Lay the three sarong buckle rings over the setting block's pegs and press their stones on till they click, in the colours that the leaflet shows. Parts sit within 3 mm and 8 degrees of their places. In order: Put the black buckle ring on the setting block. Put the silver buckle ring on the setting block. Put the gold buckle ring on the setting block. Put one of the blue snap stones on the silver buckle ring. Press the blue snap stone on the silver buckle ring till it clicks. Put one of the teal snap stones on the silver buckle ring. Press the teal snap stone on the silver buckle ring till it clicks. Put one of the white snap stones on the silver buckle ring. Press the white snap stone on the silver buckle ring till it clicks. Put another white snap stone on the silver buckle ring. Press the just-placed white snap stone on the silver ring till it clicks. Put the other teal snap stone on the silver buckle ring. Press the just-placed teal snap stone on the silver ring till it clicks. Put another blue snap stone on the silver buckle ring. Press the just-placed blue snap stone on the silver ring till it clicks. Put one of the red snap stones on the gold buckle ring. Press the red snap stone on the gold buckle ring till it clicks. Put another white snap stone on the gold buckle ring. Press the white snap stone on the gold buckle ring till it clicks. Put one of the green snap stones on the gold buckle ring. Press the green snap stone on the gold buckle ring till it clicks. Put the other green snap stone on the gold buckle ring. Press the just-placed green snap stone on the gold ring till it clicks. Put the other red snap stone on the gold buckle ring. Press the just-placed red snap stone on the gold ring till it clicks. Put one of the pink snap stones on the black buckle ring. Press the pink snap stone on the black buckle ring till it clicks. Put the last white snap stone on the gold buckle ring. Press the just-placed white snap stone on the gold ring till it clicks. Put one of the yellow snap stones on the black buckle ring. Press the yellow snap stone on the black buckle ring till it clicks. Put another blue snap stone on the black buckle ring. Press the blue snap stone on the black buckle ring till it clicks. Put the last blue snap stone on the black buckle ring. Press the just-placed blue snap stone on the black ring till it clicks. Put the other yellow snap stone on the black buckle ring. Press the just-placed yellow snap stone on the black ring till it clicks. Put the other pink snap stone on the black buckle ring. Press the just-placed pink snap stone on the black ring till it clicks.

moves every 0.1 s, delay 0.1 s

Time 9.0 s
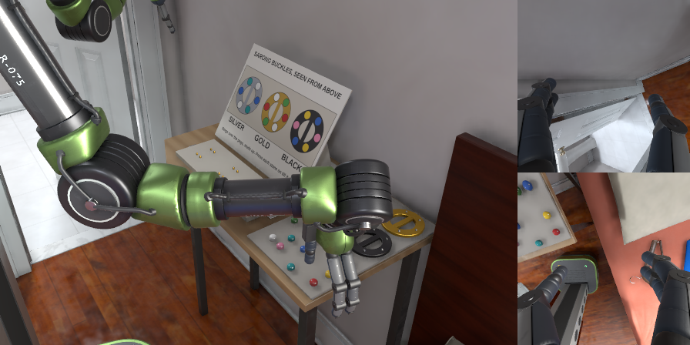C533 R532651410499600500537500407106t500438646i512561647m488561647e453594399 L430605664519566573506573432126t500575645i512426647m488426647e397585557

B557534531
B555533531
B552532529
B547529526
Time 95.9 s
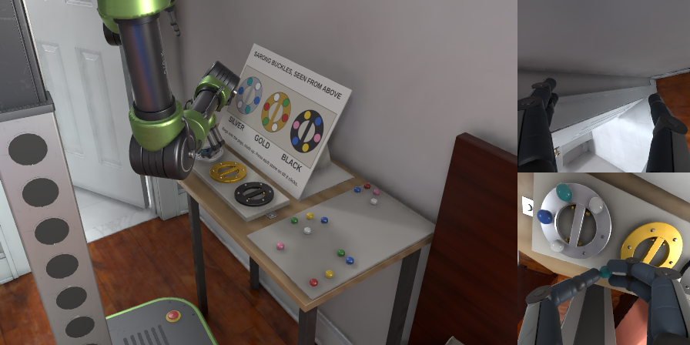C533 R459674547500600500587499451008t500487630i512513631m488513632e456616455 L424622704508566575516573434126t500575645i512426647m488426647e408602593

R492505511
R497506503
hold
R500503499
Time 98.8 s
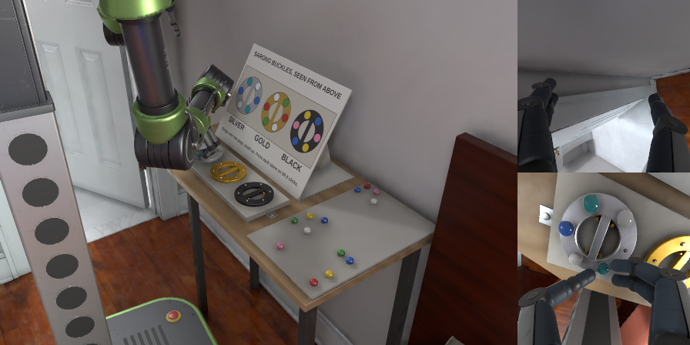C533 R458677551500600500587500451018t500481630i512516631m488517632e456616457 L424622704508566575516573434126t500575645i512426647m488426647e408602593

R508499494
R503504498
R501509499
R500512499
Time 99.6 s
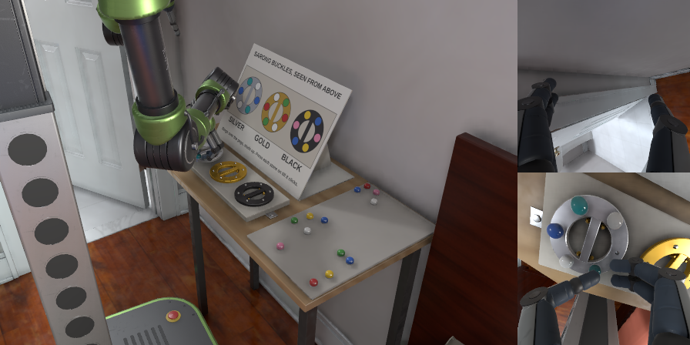C533 R459679550499600501587501451012t500487624i512516631m488516631e456616457 L424622704509566575516573434126t500575645i512426647m488426647e408602593

Rt500493508
Rt500492509
Rt500491509
R501506496t500486509i500503500m500503500
R501501496t500484510
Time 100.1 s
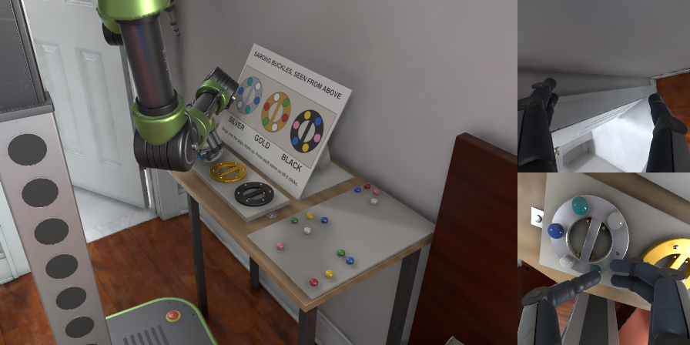C533 R459679550499600501587501451012t500487626i512516631m488516631e456616457 L424622704509566575516573434126t500575645i512426647m488426647e408602593

R503494494499501499500t500483510
R506489490499503499500t500483509
R513487481499507499500t500485506
R524487470499512499500
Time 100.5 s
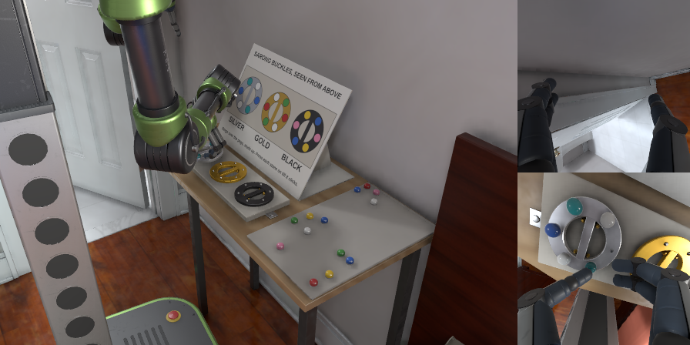C533 R461676548500600500586500448031t500471635i512519631m488519631e456617454 L424623704508566575516573434126t500575645i512426647m488426647e408602593

R534489459500516500500t500506496
R541493451500519500500t500511495
R544496447500521500500t500510495
R546498446500522499500
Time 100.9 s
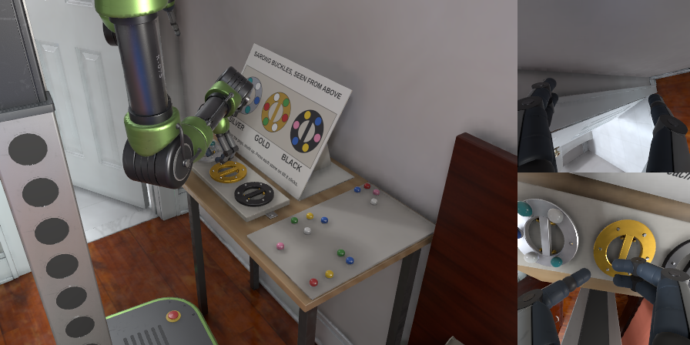C533 R474673534499600501574501432024t500478631i512519631m488519631e453617442 L424622704509566575516573434126t500575645i512426647m488426647e408602593

R546500446500523499500
R547500446499523499500t500501499
R547500445499522500500
R547500445499522499500
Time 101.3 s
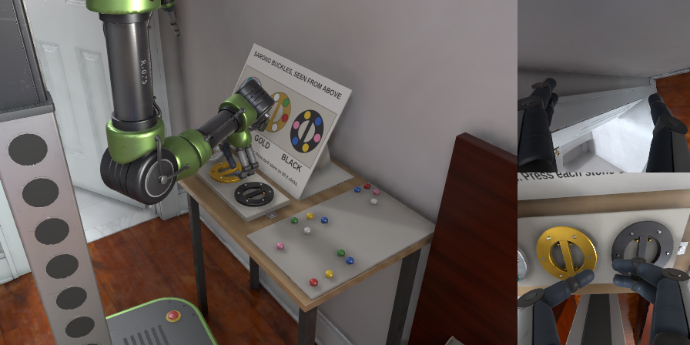C533 R489673516499600501554501416022t500479630i512519631m488519631e446616433 L424622704509566575516573434126t500575645i512426647m488426647e408602593

R547500445499522499500
R547500446499522499500
R547500446499522499500
R547500445499522499500
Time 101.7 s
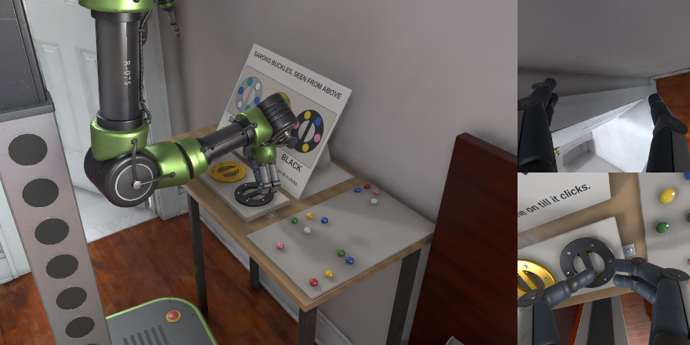C533 R505673499499600501532501405022t500480629i512519631m488519631e439616433 L424622704509566575516573434126t500575645i512426647m488426647e408602593

R547500445499523499500
R547500445499523499500
R547500445499523499500
R547501445499522499500
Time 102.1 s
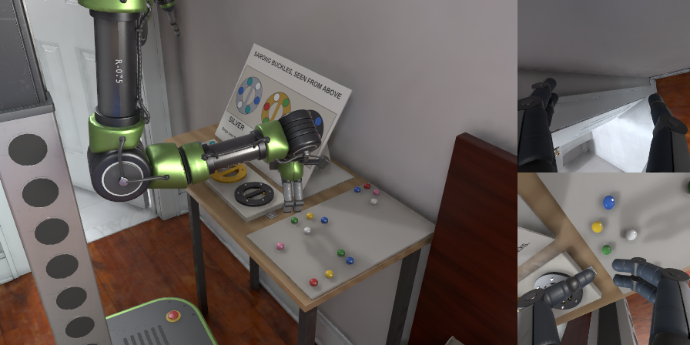C533 R520673481500600501506501400022t500480629i512519631m488519631e439616439 L424622704509566575516573434126t500575645i512426647m488426647e408602593

R548500445499522500500
R548500445499522500500
R547501447499519500500
R543504450499512499500
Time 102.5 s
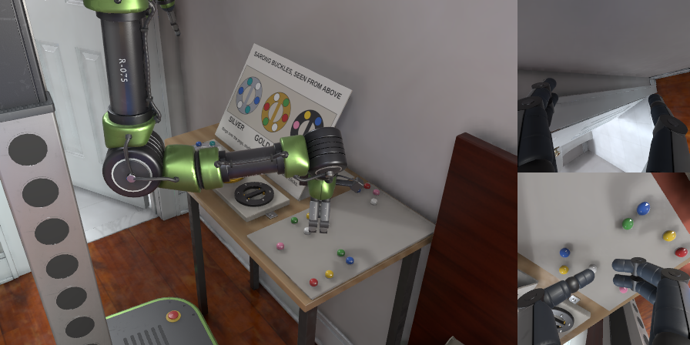C533 R535673464499600501482500402022t500480629i512519631m488519631e446617443 L424622704508566575516573434126t500575645i512426647m488426647e408602593

R537508457500506499500
R529513466
R520515477
R511515487
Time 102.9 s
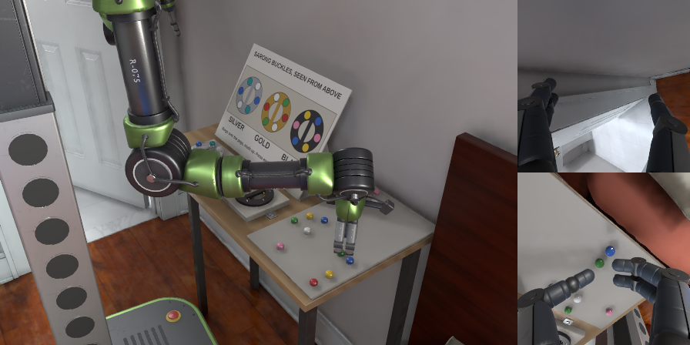C533 R546677452500600501477501403022t500480629i512519631m488519631e456617443 L424622704508566575516573434126t500575645i512426647m488426647e408602593

R504511494
R500508497
R500504499
hold
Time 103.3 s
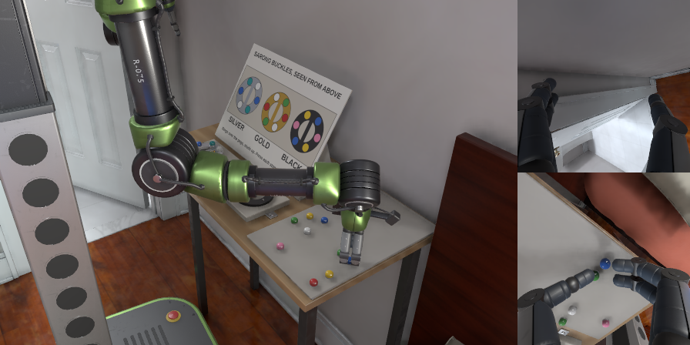C533 R547680451500600501477501403022t500480629i512519631m488519631e458617442 L424622704508566575516573434126t500575645i512426647m488426647e408602593

hold
R500500499
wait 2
R499504499
R499509499
R499513499
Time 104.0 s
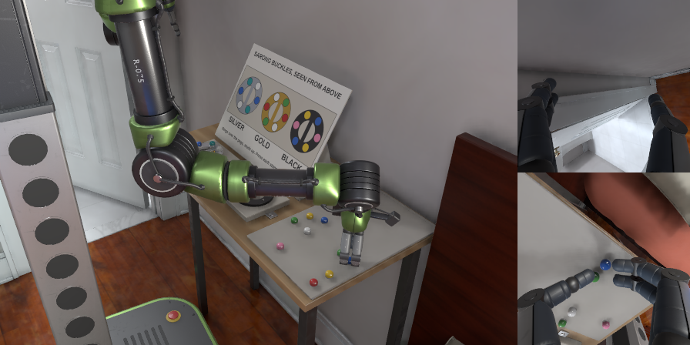C533 R547681451500600500477500403022t500480629i512519631m488519631e458617442 L424622704508566575516573434126t500575645i512426647m488426647e408602593

R500513499t500504500i500496500m500496500
R500510499t500505500i500495500m500495500
R500507499t500505500i500495500m500495500
R499504499t500505500i500495500m500495500
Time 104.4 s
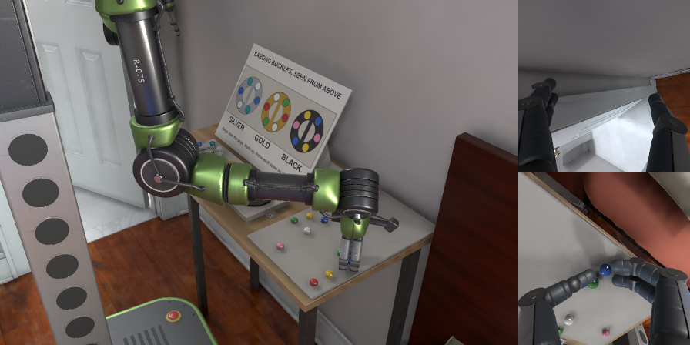C533 R547685451500600501477500403015t500483629i512515631m488516631e458617442 L424622704508566575516573434126t500575645i512426647m488426647e408602593

R499503499t500505500i500495500m500495500
Rt500505500i500495500m500495500
R499501499499500500500t500501500i500499500m500499500
Rt500502498i500498498m500499498
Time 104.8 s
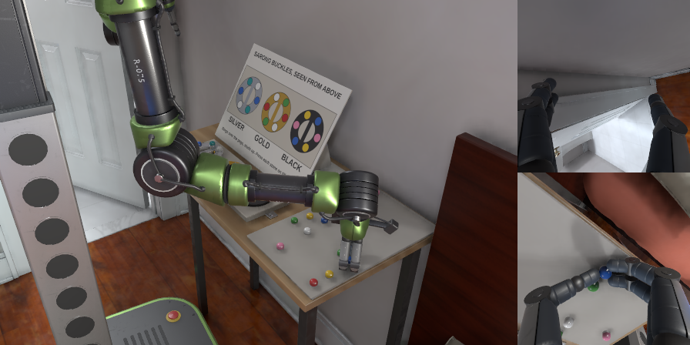C533 R547685451500600501477501403008t500486630i512512632m488512632e458617442 L424622704508566575516573434126t500575645i512426647m488426647e408602593

Rt500502498m500499498
hold
hold
R499494499
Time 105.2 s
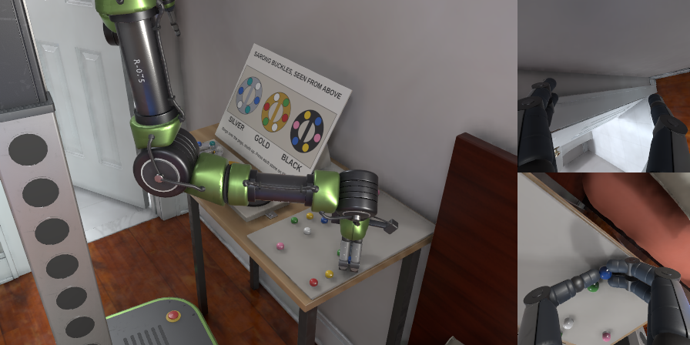C533 R547686451500600500477500403009t500486629i512512631m488512630e458617442 L424622704508566575516573434126t500575645i512426647m488426647e408602593

R498486500
R494476506501498500500
R487470515501495500500
R476471529500490500500
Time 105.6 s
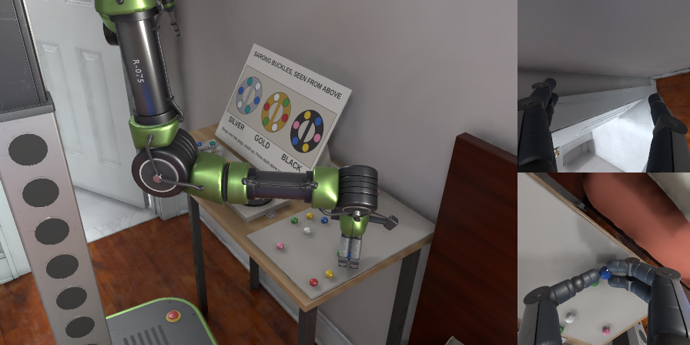C533 R546681452500600500478500403009t500486629i512512631m488512630e456617443 L424622704508566575516573434126t500575645i512426647m488426647e408602593

R466476541500487500500
R459485550500484500500
R455492555501482500500
R454497556501481501500
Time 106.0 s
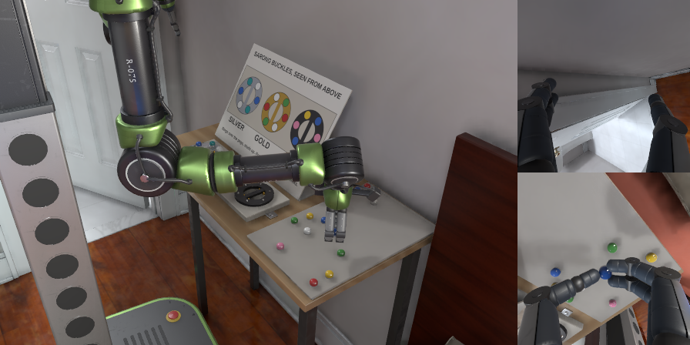C533 R536674465501600499492499400009t500486629i512512631m488512630e447617442 L424622704508566575516573434126t500575645i512426647m488426647e408602593

R453500557501481501500
R454500556501482501500
R454500557501482500500
R453500557501482500500
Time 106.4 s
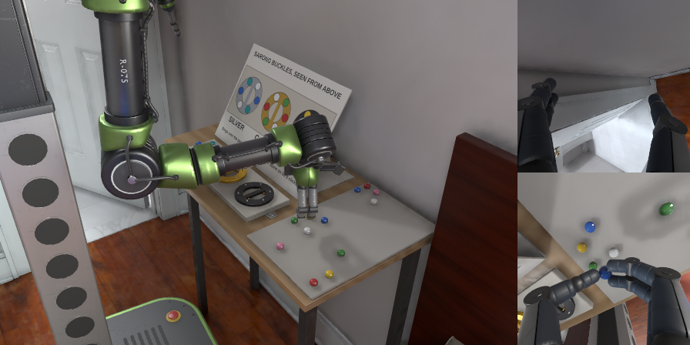C533 R521673484500600499513499401009t500486629i512512631m488512630e441616438 L424622704508566575516573434126t500575645i512426647m488426647e408602593

R453500557501481500500
R453500557501481501500
R453500557501481501500
R453500558501481501500
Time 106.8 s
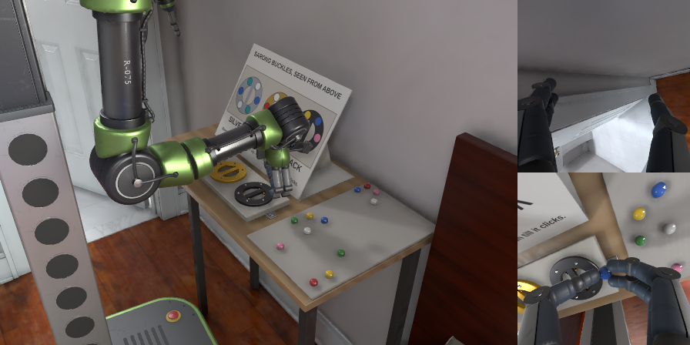C533 R505673503501600499534499406009t500486629i512512631m488512630e443616434 L424622704508566575516573434126t500575645i512426647m488426647e408602593

R453500558501482501500
R454500558501482501500
R454500558501482501500
R454500558502481501500
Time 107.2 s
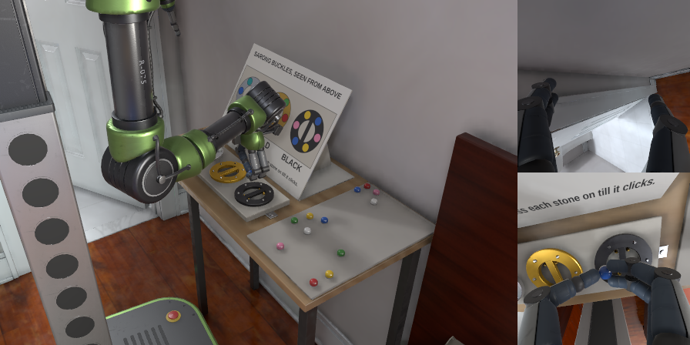C533 R490673522500600499553499415009t500486629i512512631m488512630e450617438 L424622704508566575516573434126t500575645i512426647m488426647e408602593

R454500557502482501500
R456500554501486501500
R460500549501490501500
R466500542
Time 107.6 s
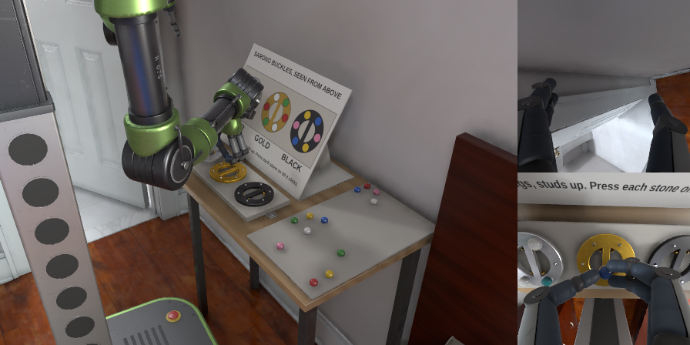C533 R475674541500600499568499426009t500486629i512512631m488512630e455617449 L424622704508566575516573434126t500575645i512426647m488426647e408602593

R473501533
R483503521
R491505511
R496506504
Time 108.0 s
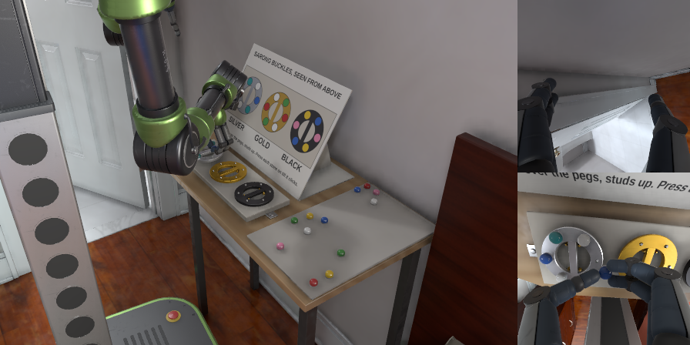C533 R467675552500600499570500429009t500486629i512512631m488512630e457616455 L424622704508566575516573434126t500575645i512426647m488426647e408602593

hold
R499502500
R500501499
hold
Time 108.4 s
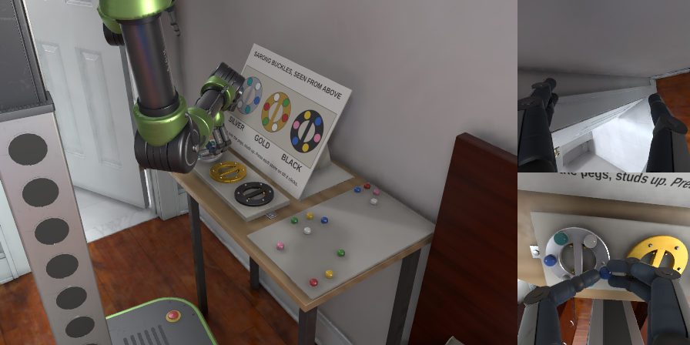C533 R466676552500600500570500429009t500486629i512512631m488512630e457616456 L424622704508566575516573434126t500575645i512426647m488426647e408602593

R500500499
hold
hold
R498504500
R498508501
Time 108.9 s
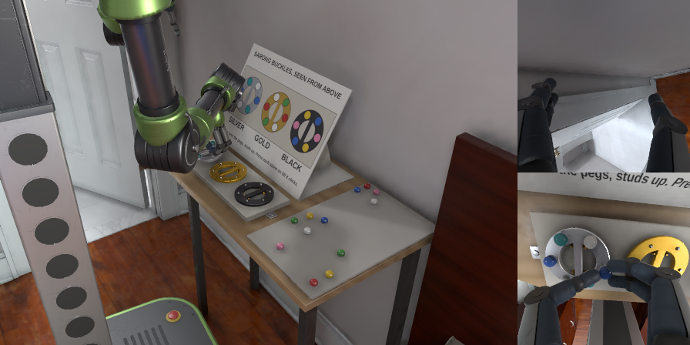C533 R466676552500600500570500429009t500486629i512512631m488512630e457616456 L424622704508566575516573434126t500575645i512426647m488426647e408602593

R498511501
R498511500
R499509499
R500506499
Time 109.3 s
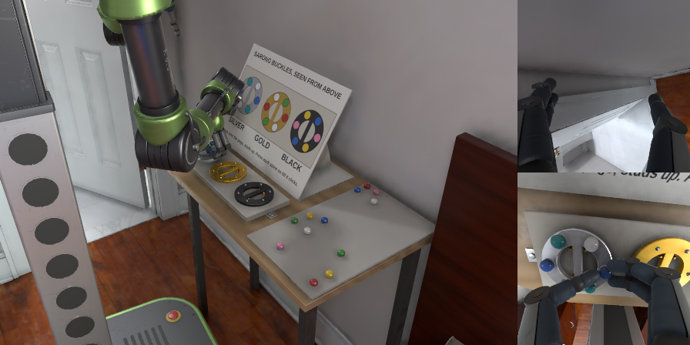C533 R466680553500600500570500429009t500486629i512512631m488512630e457616457 L424622704508566575516573434126t500575645i512426647m488426647e408602593

R500503499
R500502499t500501500m500499500
Ri500499500
Rt500499500i500501500m500501500
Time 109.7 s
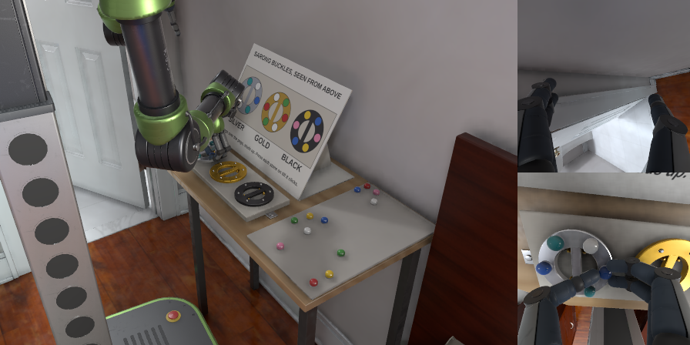C533 R466681553500600500570500429009t500486629i512512631m488512631e457616457 L424622704508566575516573434126t500575645i512426647m488426647e408602593

Rt500498500i500503500m500502500
Rt500497500m500503500
hold
R500498499t500499500i500502500m500502500
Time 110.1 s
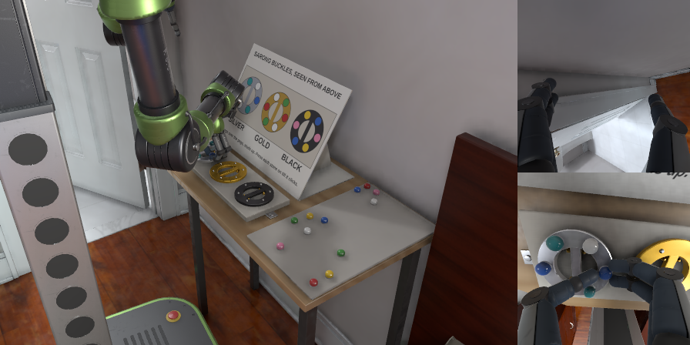C533 R466681553500600500570500429014t500484629i512515631m488515631e457616457 L424622704508566575516573434126t500575645i512426647m488426647e408602593

R500493498
R501487497
R505485493
R508487489
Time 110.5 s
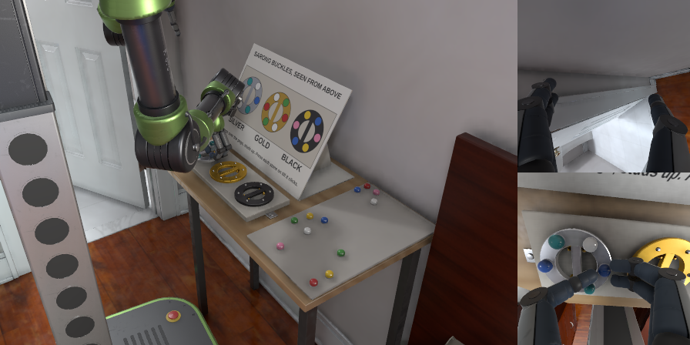C533 R466678552500600500570500429015t500483629i512516631m488516631e457616456 L424622704508566575516573434126t500575645i512426647m488426647e408602593

R508494489
R505499492
R502505496
R501508498500500499500
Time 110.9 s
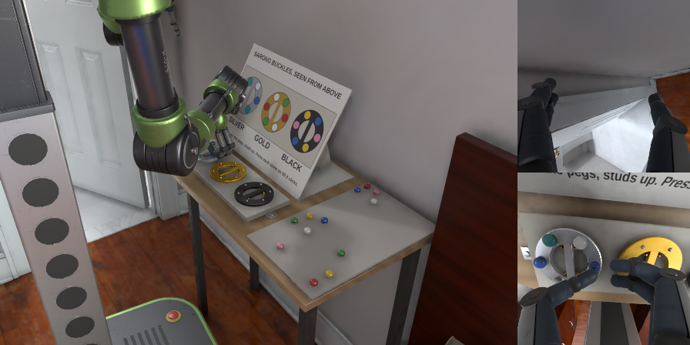C533 R469677549500600500570500429015t500483629i512516631m488516631e456617454 L424622704508566575516573434126t500575645i512426647m488426647e408602593

R500512499
R500514499t500499501
R500514498
Rt500496504
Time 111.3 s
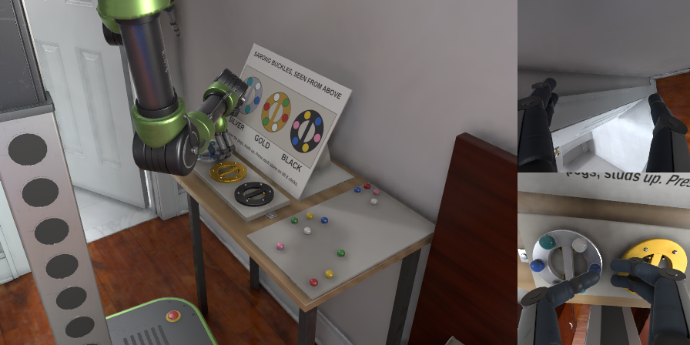C533 R468679550500600501570501429012t500487625i512516631m488516631e457616454 L424622704509566575516573434126t500575645i512426647m488426647e408602593

Rt500494506
Rt500493507
Rt500492508
Rt500491509
R501506496t500479509i500509500m500509500
R501500496t500466510i500517502m500518502
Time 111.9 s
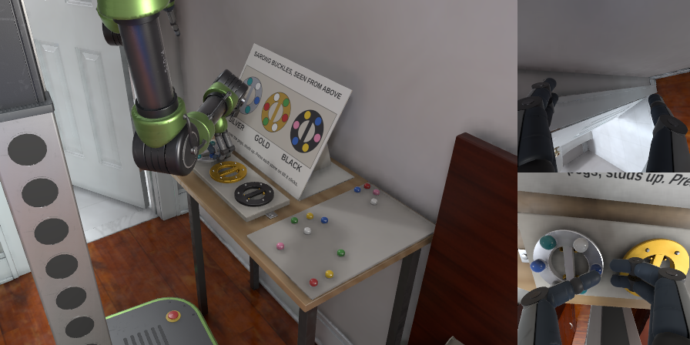C533 R468679550500600501570501429014t500486625i512517631m488517631e457616454 L424622704509566575516573434126t500575645i512426647m488426647e408602593

R503492494499501500500t500451517i500524513m500525513
R505482491499502499500t500448515i500526515m500527515
R515472483500505498500t500485509i500519512
R526472470501509497500t500504504i500511505m500511505
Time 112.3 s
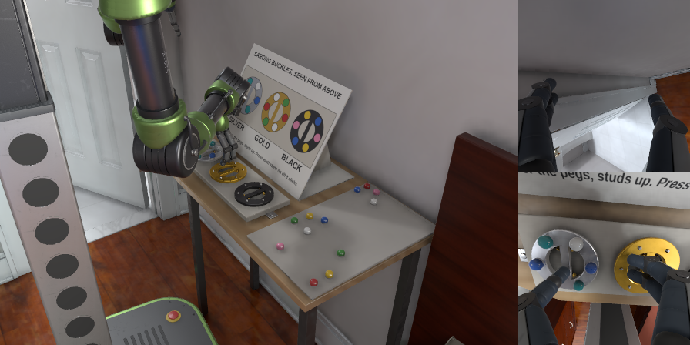C533 R471675548501600501569500427094t500436643i512547645m488547645e456617452 L424623704508566575516573434126t500575645i512426647m488426647e408602593

R537480457501512497500t500512502
R544488450502515496500t500507501i500501500m500501501
R548494448502516496500
R549498447502516495500
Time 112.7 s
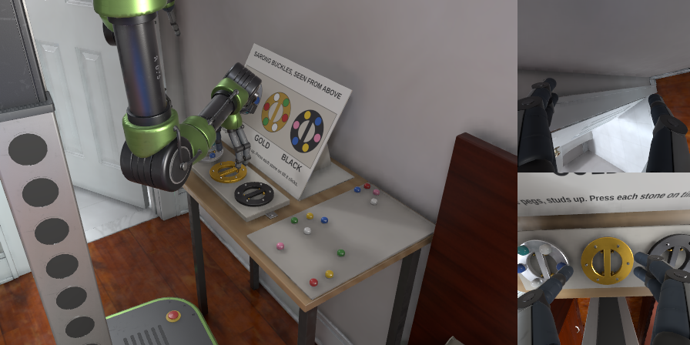C533 R484669533504600502557500418086t500447645i512550647m488551647e452617441 L424622704509566575516573434126t500575645i512426647m488426647e408602593

R549499447501516495500t500501500
R549500446501516495500
R549500446500517495500
R550500446500517495500
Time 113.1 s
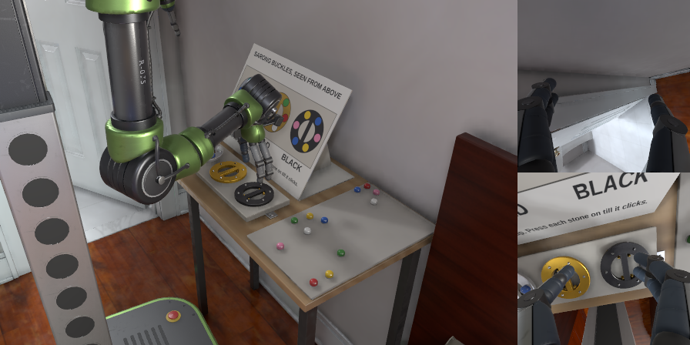C533 R500669516509600503541499409085t500448645i512550647m488551647e445616434 L424622704509566575516573434126t500575645i512426647m488426647e408602593

R550500446500517495500
R550500446500516494500
R550500447500516494500
R552500449499516494500
